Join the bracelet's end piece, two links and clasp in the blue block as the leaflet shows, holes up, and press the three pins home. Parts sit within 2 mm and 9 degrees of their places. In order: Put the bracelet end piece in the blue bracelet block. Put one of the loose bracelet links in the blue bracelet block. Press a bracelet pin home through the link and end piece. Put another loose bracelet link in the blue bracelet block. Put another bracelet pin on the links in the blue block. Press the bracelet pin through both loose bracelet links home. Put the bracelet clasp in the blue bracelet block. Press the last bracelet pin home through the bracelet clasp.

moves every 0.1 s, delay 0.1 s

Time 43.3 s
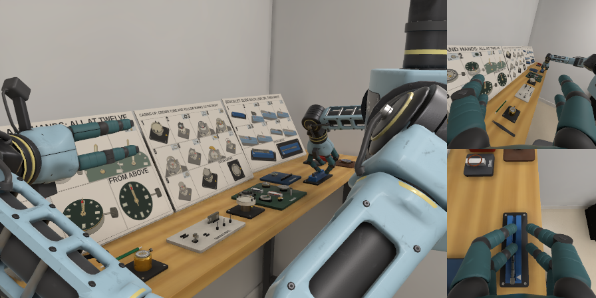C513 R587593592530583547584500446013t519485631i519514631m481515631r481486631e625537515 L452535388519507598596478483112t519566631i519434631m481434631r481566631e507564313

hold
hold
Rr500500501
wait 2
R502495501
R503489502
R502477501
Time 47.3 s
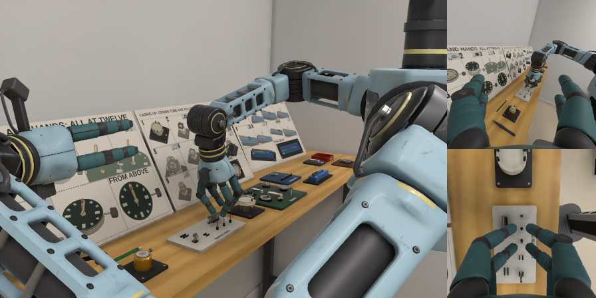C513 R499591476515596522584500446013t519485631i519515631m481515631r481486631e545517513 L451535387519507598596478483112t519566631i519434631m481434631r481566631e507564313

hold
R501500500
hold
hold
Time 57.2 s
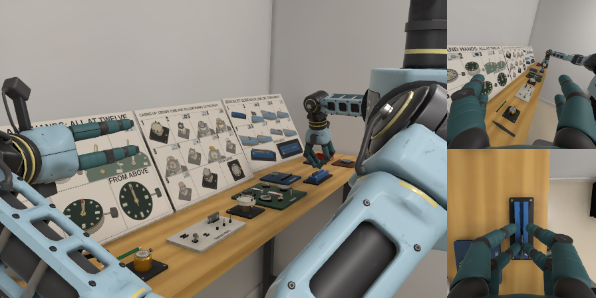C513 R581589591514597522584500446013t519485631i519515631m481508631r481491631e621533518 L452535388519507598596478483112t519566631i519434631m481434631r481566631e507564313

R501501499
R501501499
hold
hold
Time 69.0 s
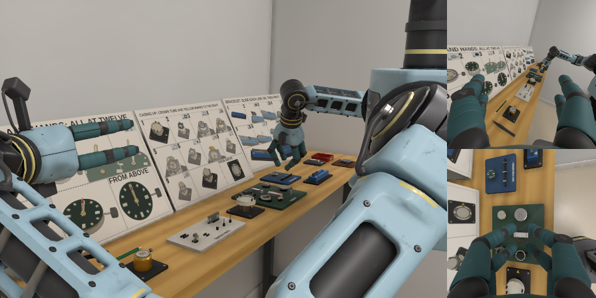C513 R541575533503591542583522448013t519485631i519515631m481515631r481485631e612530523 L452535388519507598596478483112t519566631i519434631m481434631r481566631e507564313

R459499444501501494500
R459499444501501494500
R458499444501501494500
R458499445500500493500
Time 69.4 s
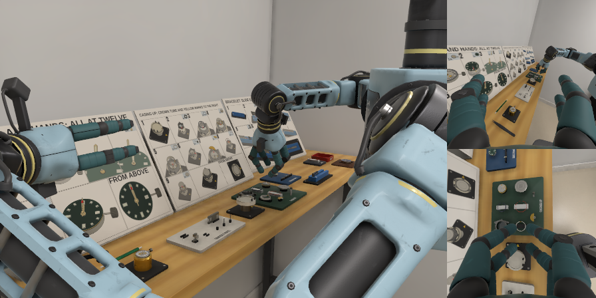C513 R527575514510589544584517448013t519485631i519515631m481515631r481485631e584519527 L452535388519507598596478483112t519566631i519434631m481434631r481566631e507564313

R458499445500501493500e414478481
R459499444500501494500e419479472
R459499444501501494500e423478463
R459499444501501494500e429477455
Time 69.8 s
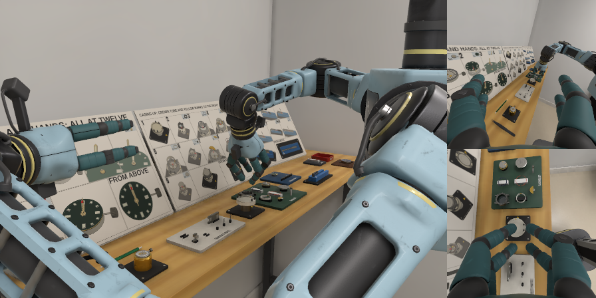C513 R515575497517587545584511447013t519485631i519515631m481515631r481485631e562513522 L451535388519507598596478483112t519566631i519434631m481434631r481566631e507564313

R459499446501501494500e434482448
R460501446501501495500e442488445
R462505449501500495500e450493443
R464509452501500496500e456501443
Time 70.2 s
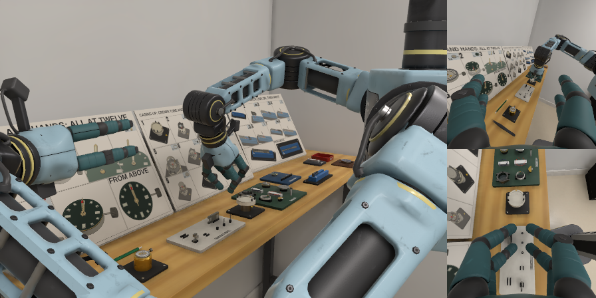C513 R500575476526584547584505446013t519485631i519515631m481515631r481485631e535506500 L451535387519507598596478483112t519566631i519434631m481434631r481566631e507564313

R468515458500500496500e464510449
R473521464500501497500
R481527473500500498500
R488529483500500499500
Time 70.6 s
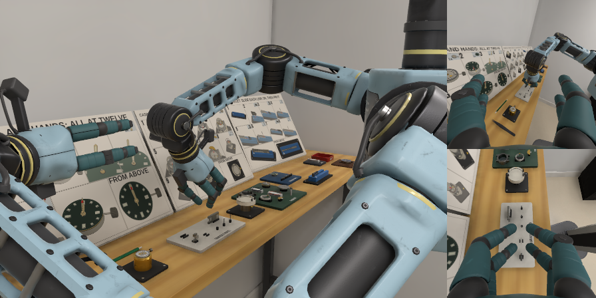C513 R489581462531582548584500445013t519485631i519515631m481515631r481485631e524511483 L451535387519507598596478483112t519566631i519434631m481434631r481566631e507564313

R493525491
R497519496
R500511499
hold
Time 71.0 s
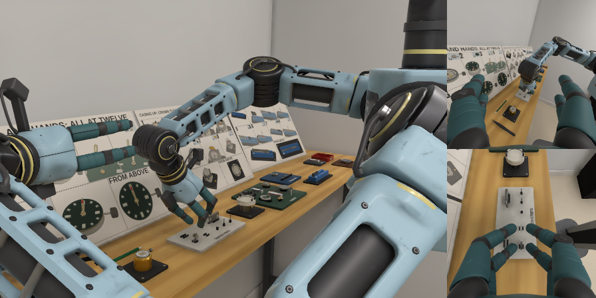C513 R486589458532581548584499445013t519485631i519515631m481515631r481485631e522516479 L451535387519507598596478483112t519566631i519434631m481434631r481566631e507564313

hold
hold
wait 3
R502500502
hold
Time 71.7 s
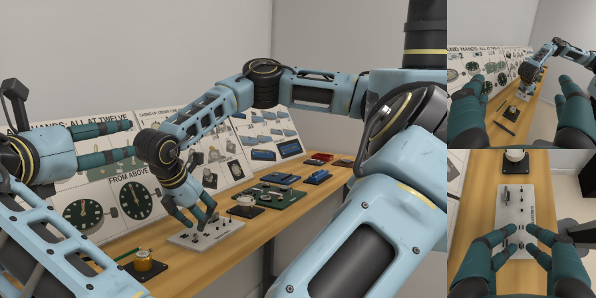C513 R486590458532582548584500445013t519485631i519515631m481515631r481485631e522516480 L451535387519507598596478483112t519566631i519434631m481434631r481566631e507564313

hold
hold
R501500501
R501505501
R501509501
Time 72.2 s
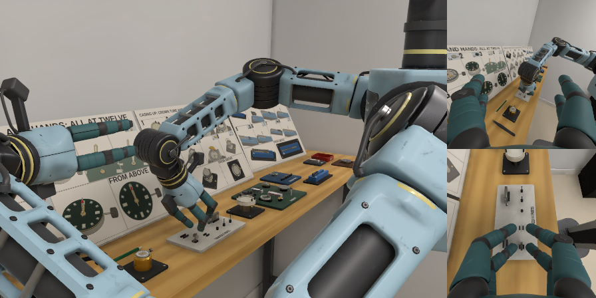C513 R486590458532582548584500445013t519485631i519515631m481515631r481485631e522516480 L451535387519507598596478483112t519566631i519434631m481434631r481566631e507564313

R501512500
R502511500
R502507500
R502503501
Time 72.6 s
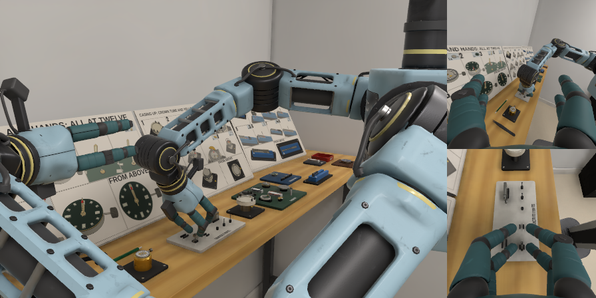C513 R486594458532582548584500445013t519485631i519515631m481515631r481485631e521518479 L451535387519507598596478483112t519566631i519434631m481434631r481566631e507564313

hold
hold
hold
Rt500505500i500495500m500495500r500504500
hold
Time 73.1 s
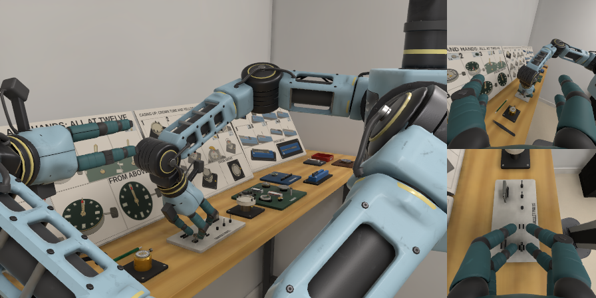C513 R486594458532582548584500445012t519486631i519514631m481514631r481486631e521519479 L451535387519507598596478483112t519566631i519434631m481434631r481566631e507564313

Rt500505500i500495500m500495500r500504500
Rt500505500i500495500m500495500r500504500
Rt500505500i500495500m500495500r500504500
Rt500505500i500495500m500495500r500504500
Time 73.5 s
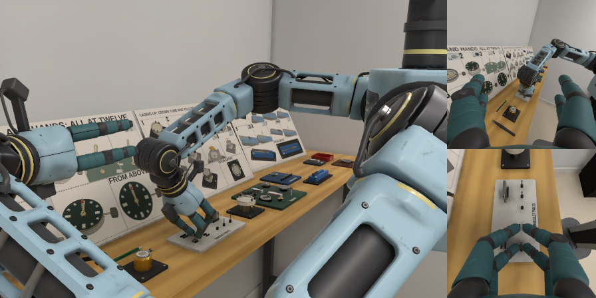C513 R486594458532582548584500445000t519493631i519508631m481509631r481490631e521519479 L451535387519507598596478483112t519566631i519434631m481434631r481566631e507564313

Rt500501499i500498499m500498499r500502499
Rt500504497i500493496m500493496r500507496
Rt500502498i500496497m500495497r500504498
hold
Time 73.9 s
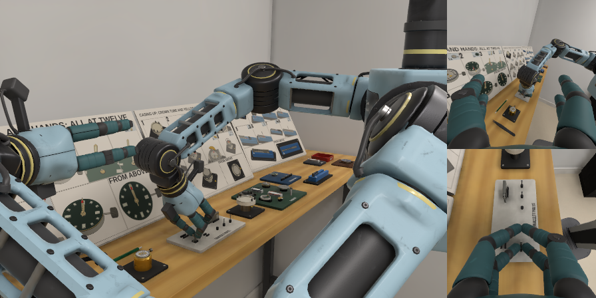C513 R486594458532582548584500445000t519494630i519506631m481508631r481491630e521519479 L451535387519507598596478483112t519566631i519434631m481434631r481566631e507564313

Rm500496498
hold
hold
R501496500
R501492500
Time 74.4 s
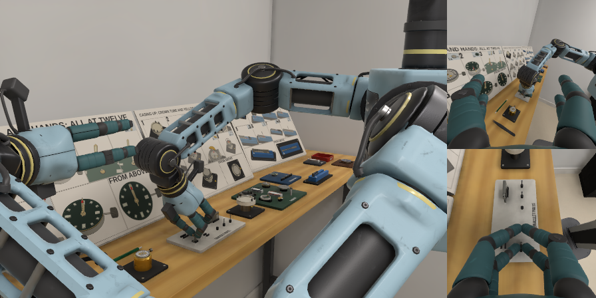C513 R486594458532582548584500445000t519494630i519507630m481508631r481490631e521518479 L451535387519507598596478483112t519566631i519434631m481434631r481566631e507564313

R501487501
R503481502
R506472507
R512464514
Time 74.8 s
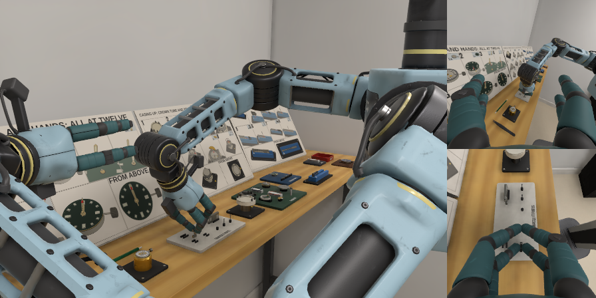C513 R487589459532582548584500445000t519494630i519507630m481508631r481490631e522515481 L451535387519507598596478483112t519566631i519434631m481434631r481566631e507564313

R521462528
R531466540
R538476550
R542485555
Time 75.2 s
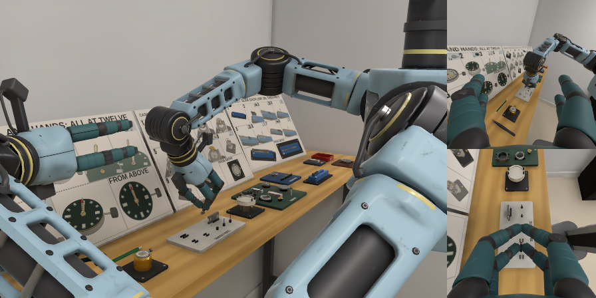C513 R493577468531582548584501446000t519494630i519507630m481508631r481490631e531506495 L451535387519507598596478483112t519566631i519434631m481434631r481566631e507564313

R543493557
R544497557e547494543
R544499557
R544499557
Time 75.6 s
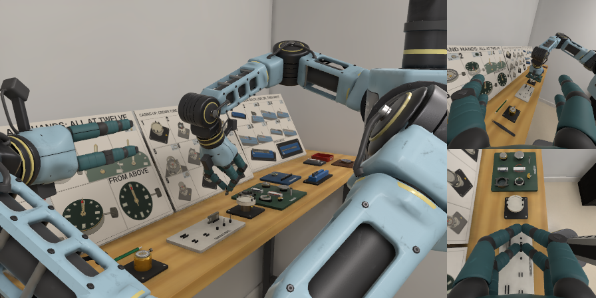C513 R507575488531582548584500446000t519494630i519507630m481508631r481490631e547504511 L451535387519507598596478483112t519566631i519434631m481434631r481566631e507564313

R544499557
R544500557
R544500557
R544500557
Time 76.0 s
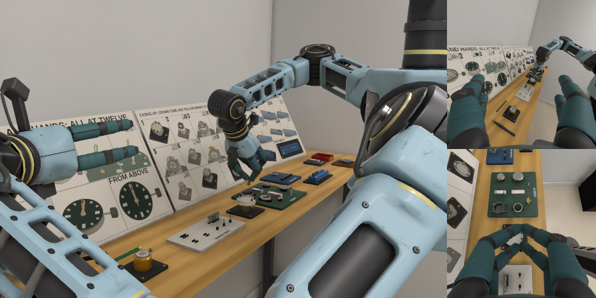C513 R521575508531582548584500445000t519494630i519507630m481508631r481490631e569508523 L452535387519507598596478483112t519566631i519434631m481434631r481566631e507564313

R543500556
R543501556e568541509
R544501556
R545500557
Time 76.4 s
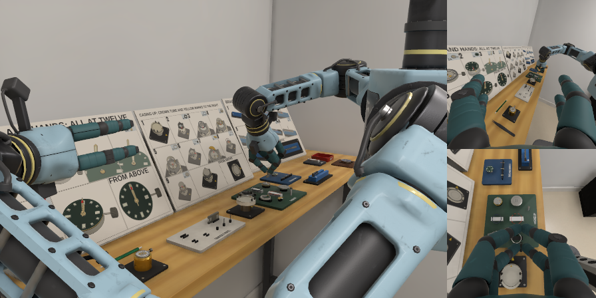C513 R535575528531583547584500446000t519494630i519507630m481508631r481490631e593521527 L452535387519507598596478483112t519566631i519434631m481434631r481566631e507564313

R545500557e556533489
R545500557e550526485
R545500557e543516484
R545499557
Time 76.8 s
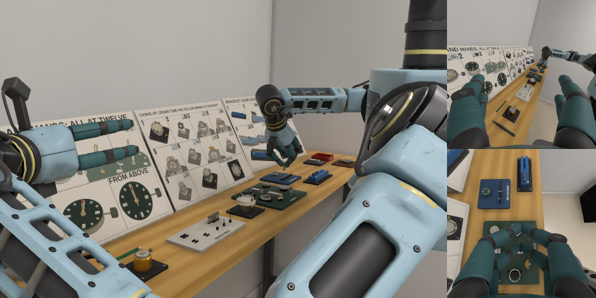C513 R549575548531583547584500445000t519494630i519507630m481508631r481490631e611531523 L452535388519507598596478483112t519566631i519434631m481434631r481566631e507564313

R545499557
R545499557
R544500556
R543501555e514504491
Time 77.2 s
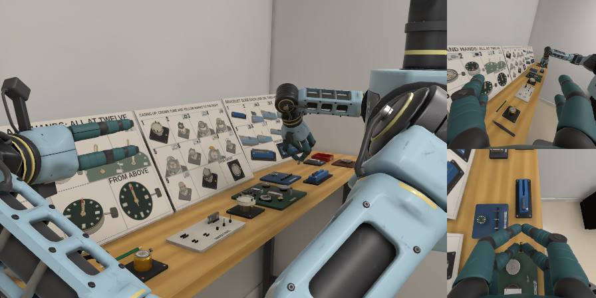C513 R562575565531583547584500445000t519494630i519507630m481508631r481490631e619533519 L452535388519507598596478483112t519566631i519434631m481434631r481566631e507564313

R541503553e510505493
R539508550e507503495
R535514544e503501498
R530521537e501501499
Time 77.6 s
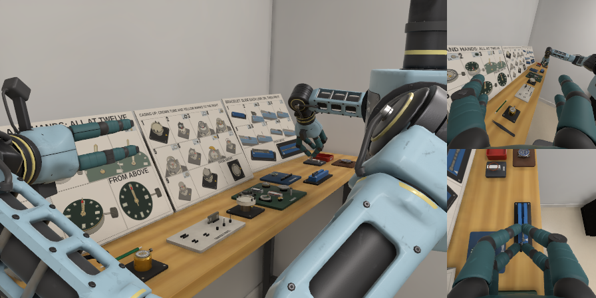C513 R575576584531582547584499445000t519494630i519507630m481508631r481490631e623534517 L452535388519507598596478483112t519566631i519434631m481434631r481566631e507564313

R522525527
R515526517
R509522509
R505516503
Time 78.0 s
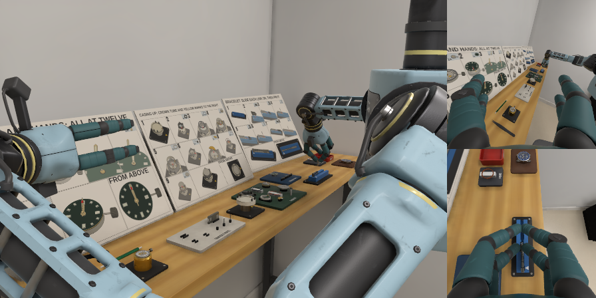C513 R584585595532582547584499445000t519494630i519507630m481508631r481490631e622534517 L452535388519507598596478483112t519566631i519434631m481434631r481566631e507564313

hold
R501503499
hold
hold
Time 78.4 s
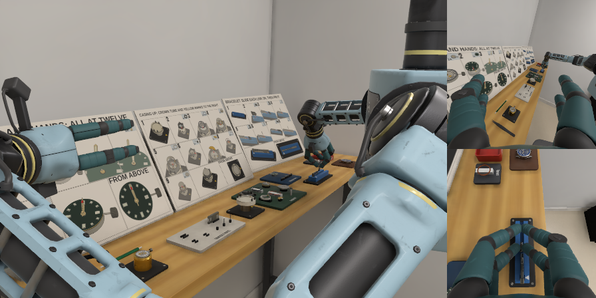C513 R584589596532582548584500445000t519494630i519507630m481508631r481490631e622534517 L452535388519507598596478483112t519566631i519434631m481434631r481566631e507564313

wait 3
R500499498
R500499497
Ri500497499
hold
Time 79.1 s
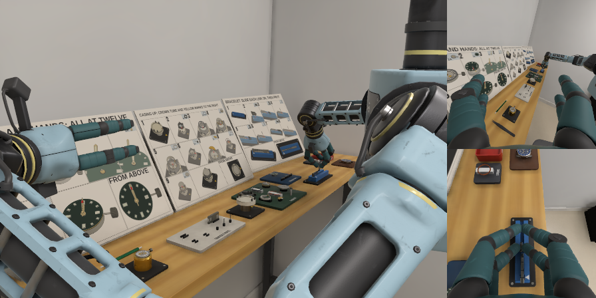C513 R584589596532582548584500445000t519494630i519507630m481508631r481490631e622534517 L452535388519507598596478483112t519566631i519434631m481434631r481566631e507564313

hold
R501501499t500501499
R502504499
R501507499t500502499
R501508498i500496499
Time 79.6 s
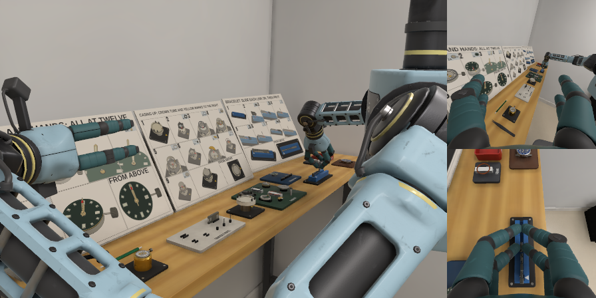C513 R584590596532582548584500445000t519493630i519507630m481508631r481490631e622534517 L452535388519507598596478483112t519566631i519434631m481434631r481566631e507564313

R501507498t500502500
R501506498
R501503499500500501500
hold
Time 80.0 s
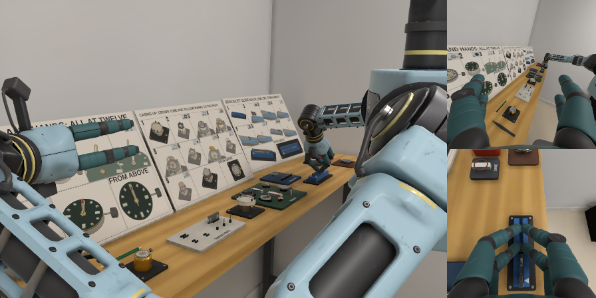C513 R584593596532582548584500445000t519493631i519506631m481508631r481490631e622534517 L452535388519507598596478483112t519566631i519434631m481434631r481566631e507564313

hold
hold
Ri500497498
Rt500499499i500501499m500500499r500501499
Rt500494500i500506500m500505500r500497500
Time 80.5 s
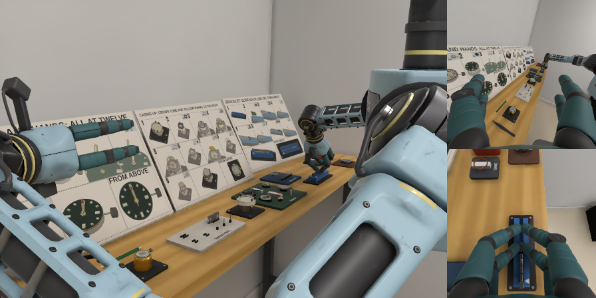C513 R584593596531582548584500445000t519493631i519506631m481508631r481490631e622534517 L452535388519507598596478483112t519566631i519434631m481434631r481566631e507564313

Rt500492501i500508501m500507501r500495501
Rt500494501r500495501
hold
Rr500499500
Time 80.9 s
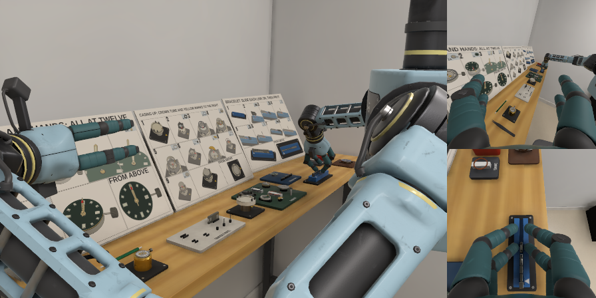C513 R584593596531582548584500445011t519486631i519514631m481514631r481486631e622534517 L452535388519507598596478483112t519566631i519434631m481434631r481566631e507564313

hold
R502499500
R505499504
R509499506
R514500506e503505497
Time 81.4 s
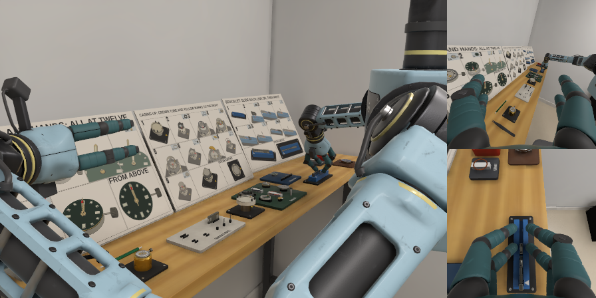C513 R586593597531582548584500445012t519486631i519514631m481515631r481486631e622534517 L452535388519507598596478483112t519566631i519434631m481434631r481566631e507564313

R515500502
R511500497
R505500494
R499499493
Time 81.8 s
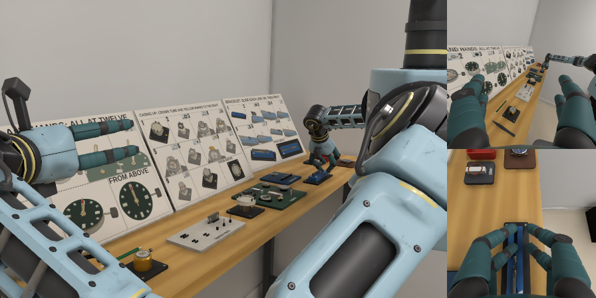C513 R589593597531582548584500445012t519486631i519514631m481515631r481486631e624535516 L452535388519507598596478483112t519566631i519434631m481434631r481566631e507564313

R497499493
R497499493
R498499494
R499499496
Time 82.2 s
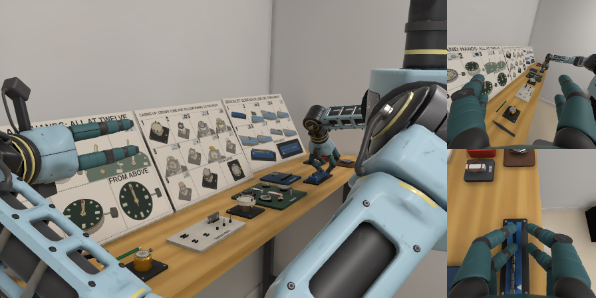C513 R588593595531582548584500445012t519486631i519514631m481515631r481486631e625535515 L452535388519507598596478483112t519566631i519434631m481434631r481566631e507564313

hold
hold
hold
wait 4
R502495501
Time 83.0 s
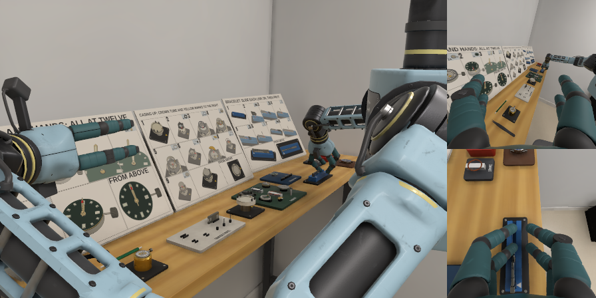C513 R588593595531582548584500445012t519486631i519514631m481515631r481486631e625535515 L452535388519507598596478483112t519566631i519434631m481434631r481566631e507564313

R503489502
R502477501
R498468496
R488461484499500501500e502499499
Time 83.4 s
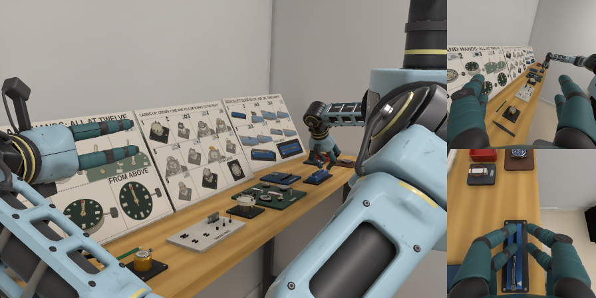C513 R588587595531582548584500445012t519486631i519515631m481515631r481486631e625535515 L452535388519507598596478483112t519566631i519434631m481434631r481566631e507564313

R478462471498500501500e501501499
R468469458497500502500e498502501
R463479451496500502500e497501502
R460489447495500502500e493500505
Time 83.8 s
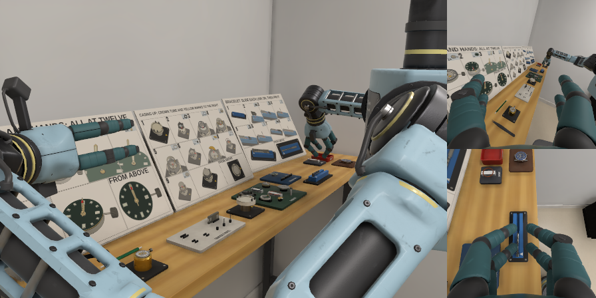C513 R579576583529584546584501446013t519486631i519515631m481515631r481486631e626535515 L452535388519507598596478483112t519566631i519434631m481434631r481566631e507564313

R459495446495500502500
R458498446495500502500
R458500446495500503500
R458500445495501503500e481495513
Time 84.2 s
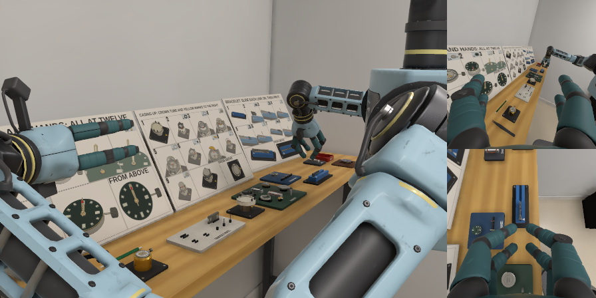C513 R565575565526587542584500446013t519486631i519515631m481515631r481486631e622534517 L452535388519507598596478483112t519566631i519434631m481434631r481566631e507564313

R458500445495501503500e475494515
R458500445495500503500
R458500446495500503500
R459500446495500503500
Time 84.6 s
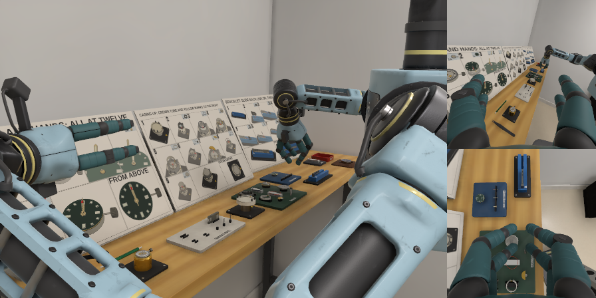C513 R550575546524589538584501446013t519486631i519515631m481515631r481486631e614531522 L452535388519507598596478483112t519566631i519434631m481434631r481566631e507564313

R459500445495500503500
R459501445495500503500
R458501445495500503500
R458500445494500503500
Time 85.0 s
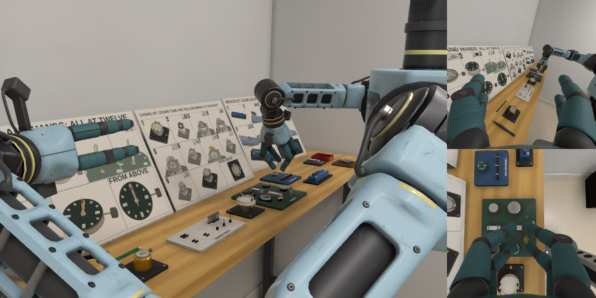C513 R536575527521592534584501446013t519486631i519515631m481515631r481486631e599525527 L452535388519507598596478483112t519566631i519434631m481434631r481566631e507564313

R458500445494500503500e444476504
R458500445495501503500
R458500446495501503500
R460502447495500503500
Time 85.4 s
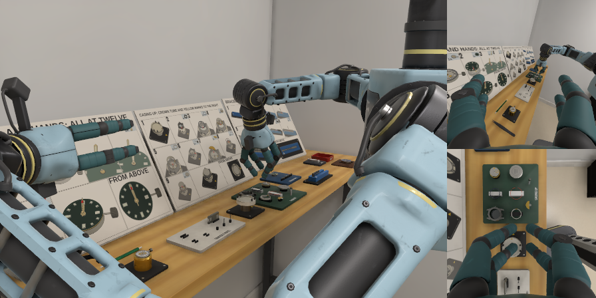C513 R522575508519594529584500446013t519486631i519515631m481515631r481486631e580517527 L452535388519507598596478483112t519566631i519434631m481434631r481566631e507564313

R461505448495500504500
R464510452495500504500
R467515456496500503500e453496484
R472522463496500503500e460499484
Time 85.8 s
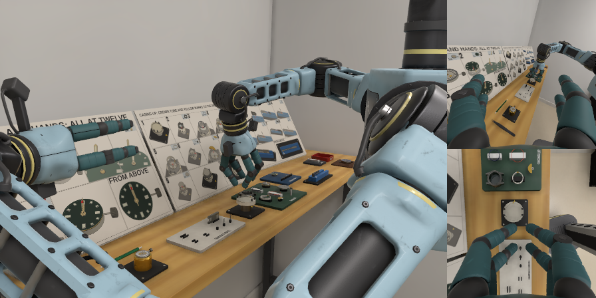C513 R509578491516596525584500446013t519486631i519515631m481515631r481486631e562514522 L452535387519507598596478483112t519566631i519434631m481434631r481566631e507564313

R478528470
R485531479
R492530487498500502500
R496524494
